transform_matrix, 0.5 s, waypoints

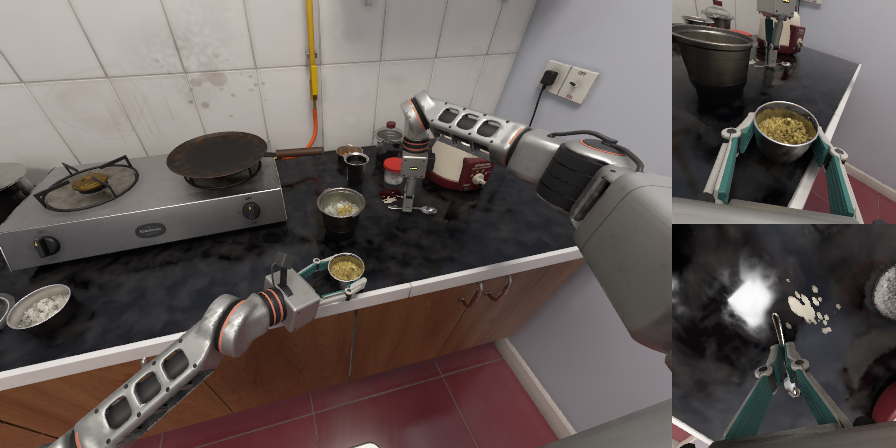R 691 -375 19, -4 -6 -100, 89 -45 -1, 6. L 496 -132 23, 44 -85 -31, -89 -46 0, 74. Camera 134 -20 516, 72 -18 -67, -24 -97 0
right matrix: 0.448 0.894 -0.035 0.691 0.892 -0.449 -0.057 -0.375 -0.066 -0.006 -0.998 0.019; gripper: 0.006
left matrix: 0.140 -0.888 0.438 0.496 -0.272 -0.459 -0.846 -0.132 0.952 -0.001 -0.305 0.023; gripper: 0.074

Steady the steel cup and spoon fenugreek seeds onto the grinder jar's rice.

right gripper: 0.032
left matrix: 0.148 -0.888 0.435 0.497 -0.274 -0.459 -0.845 -0.132 0.950 0.006 -0.311 0.022; gripper: 0.110
